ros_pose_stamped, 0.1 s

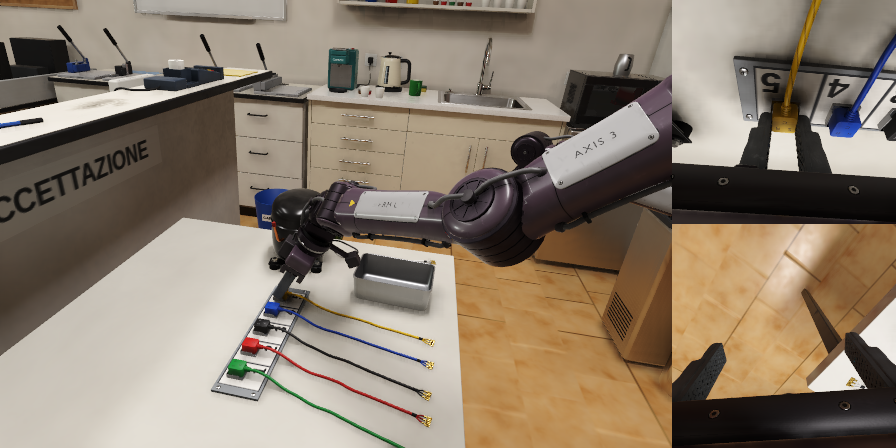R 513 -39 104, 0 0 -100, 0 100 0, 110. L 648 461 29, 30 35 -89, -76 65 0, 21. Camera -52 745 537, 78 -45 -43, -48 -88 5
right_pose: {position: {x: 0.5132, y: -0.0387, z: 0.1037}, orientation: {x: 0.000, y: -1.000, z: 0.001, w: 0.002}}
right_gripper: {position: 0.1100}
left_pose: {position: {x: 0.6481, y: 0.4605, z: 0.0295}, orientation: {x: -0.404, y: 0.883, z: 0.100, w: 0.217}}
left_gripper: {position: 0.0210}

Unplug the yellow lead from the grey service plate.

right_pose: {position: {x: 0.5134, y: -0.0386, z: 0.1036}, orientation: {x: 0.000, y: -1.000, z: 0.001, w: 0.002}}
left_pose: {position: {x: 0.6499, y: 0.4610, z: 0.0492}, orientation: {x: -0.405, y: 0.882, z: 0.101, w: 0.218}}
left_gripper: {position: 0.0000}
